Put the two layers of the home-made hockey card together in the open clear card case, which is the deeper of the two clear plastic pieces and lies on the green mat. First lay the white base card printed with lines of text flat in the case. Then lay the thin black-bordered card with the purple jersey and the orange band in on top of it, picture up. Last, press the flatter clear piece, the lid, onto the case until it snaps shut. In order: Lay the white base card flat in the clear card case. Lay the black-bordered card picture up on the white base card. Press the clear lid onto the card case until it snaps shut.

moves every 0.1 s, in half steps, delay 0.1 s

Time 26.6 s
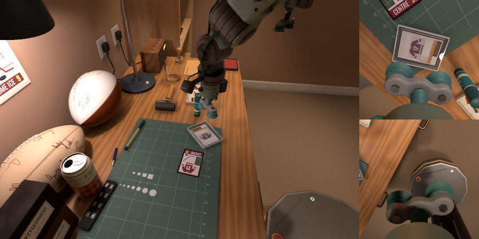C543 R574553401501600500580499560040e646486394 L518599361500600500452500588040e559484331

hold
hold
hold
hold
hold
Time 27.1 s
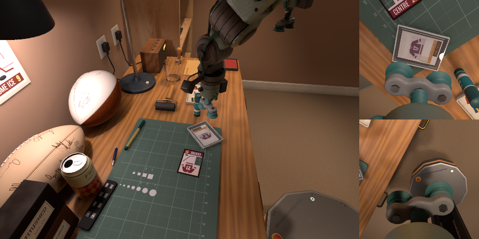C543 R574553401501600500580499560040e646486394 L518599361500600500452500588040e559484331

done
